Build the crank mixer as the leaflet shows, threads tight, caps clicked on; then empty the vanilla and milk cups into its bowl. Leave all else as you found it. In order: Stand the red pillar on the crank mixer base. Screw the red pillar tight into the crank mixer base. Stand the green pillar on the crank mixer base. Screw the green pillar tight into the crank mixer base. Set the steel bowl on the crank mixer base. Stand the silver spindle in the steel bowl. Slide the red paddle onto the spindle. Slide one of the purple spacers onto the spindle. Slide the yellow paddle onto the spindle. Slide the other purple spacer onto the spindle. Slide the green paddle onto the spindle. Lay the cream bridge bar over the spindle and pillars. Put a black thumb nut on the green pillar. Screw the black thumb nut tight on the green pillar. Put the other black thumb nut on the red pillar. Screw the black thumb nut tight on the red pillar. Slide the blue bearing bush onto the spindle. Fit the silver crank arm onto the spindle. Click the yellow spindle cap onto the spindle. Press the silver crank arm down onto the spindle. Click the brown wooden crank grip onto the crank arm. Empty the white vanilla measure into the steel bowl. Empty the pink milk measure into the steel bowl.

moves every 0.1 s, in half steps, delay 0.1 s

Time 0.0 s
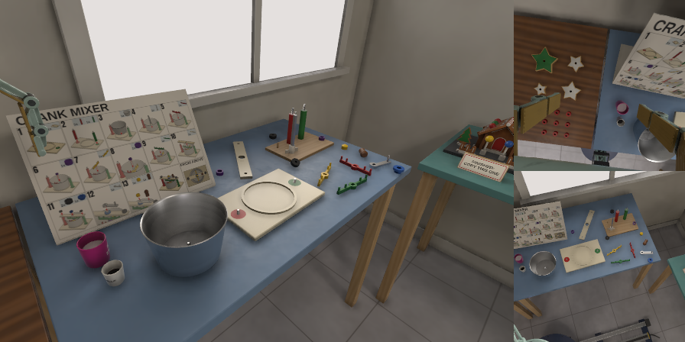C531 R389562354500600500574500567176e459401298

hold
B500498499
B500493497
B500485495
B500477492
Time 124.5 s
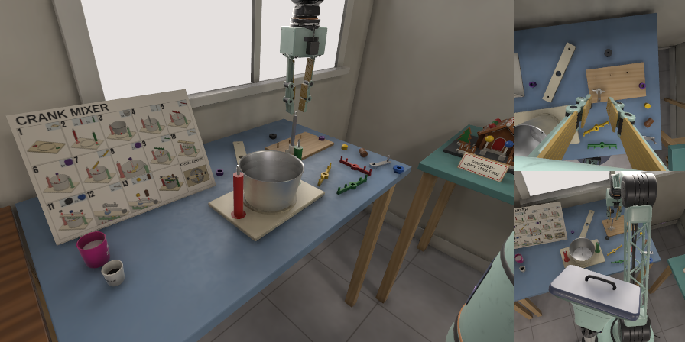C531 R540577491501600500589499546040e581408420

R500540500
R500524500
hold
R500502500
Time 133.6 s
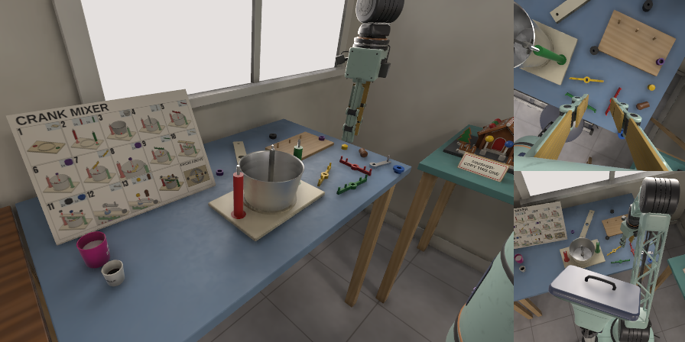C531 R582585461499600498556502583057e602394411

R553572535502542496500
R536566522504528495500
R516554511504514495500
R507538503
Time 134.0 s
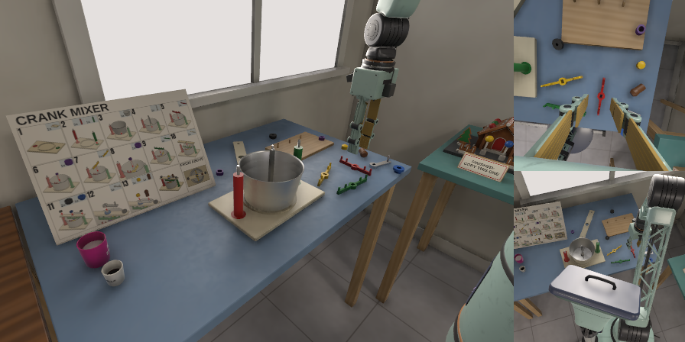C531 R592599468500600498577501564057e606404426

R500524500503502498500
R499512498
R500506500
hold
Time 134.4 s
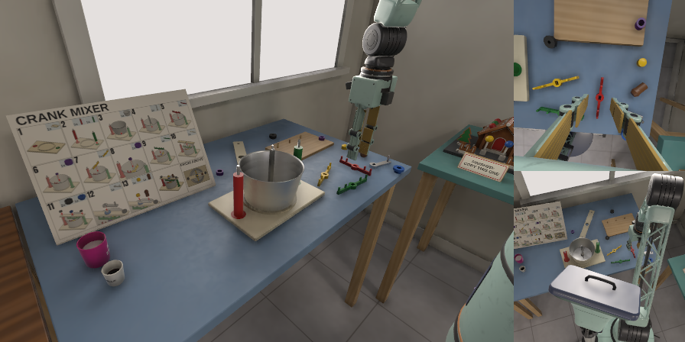C531 R593604468501600500578500563057e604408430

hold
hold
R500520500500498500500
R501540502
R501550502
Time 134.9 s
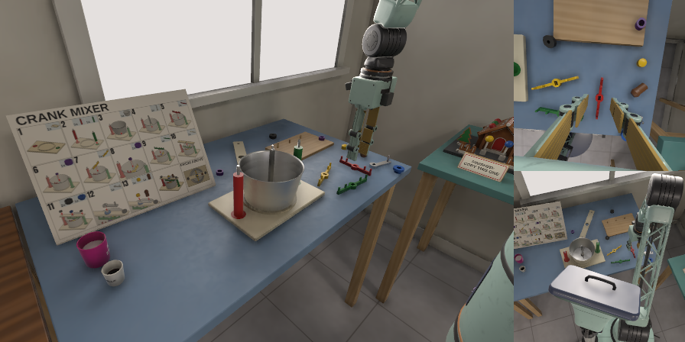C531 R593605468501600500577500563057e604409431

R503542501
R500530500
R500518500
R500506500
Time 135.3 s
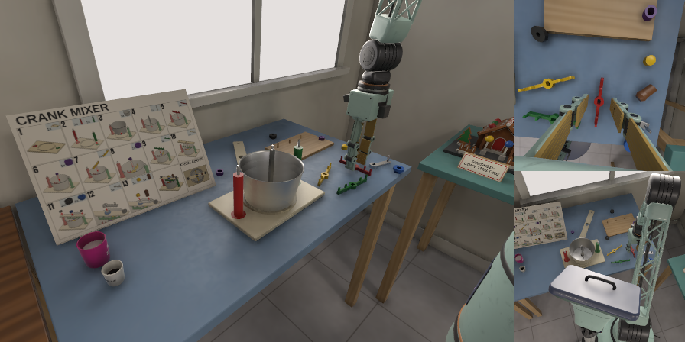C531 R593615469501600499577500564057e602416438

hold
R500500500
R499500498500500500460
R500500500500500500460
